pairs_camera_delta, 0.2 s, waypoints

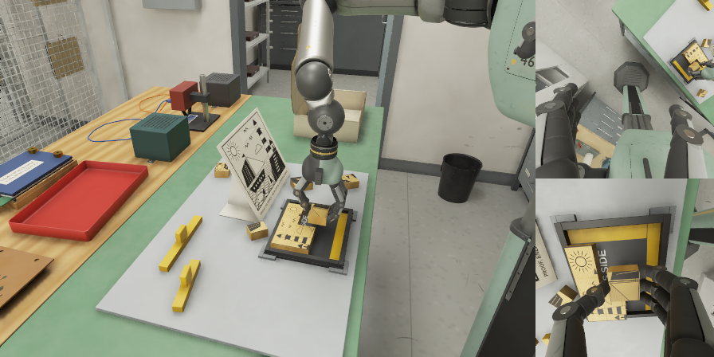R 123 73 915, 1 86 50, 96 13 -24, 39, tips 0 -29 145, 23 28 147, 0 28 147, -23 27 146. L 305 -108 346, 1 86 52, -38 -47 79, 126, tips 0 76 145, 23 -74 147, 0 -74 147, -23 -74 147. Base. Camera 611, -1 -86 -52

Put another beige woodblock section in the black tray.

R: position x=+0 y=+0 z=+1 rotation rx=+0.7 ry=+0.1 rz=-0.1 grip=-15 thumb thumb_x=+0 thumb_y=+11 thumb_z=-3 index index_x=+0 index_y=-6 index_z=-1 middle middle_x=+0 middle_y=-6 middle_z=-2 ring ring_x=+0 ring_y=-6 ring_z=-2 | L: position x=+0 y=+0 z=+0 rotation rx=+0.0 ry=+0.0 rz=+0.1 | base forward=+0 left=+0 turn_left=+0.0
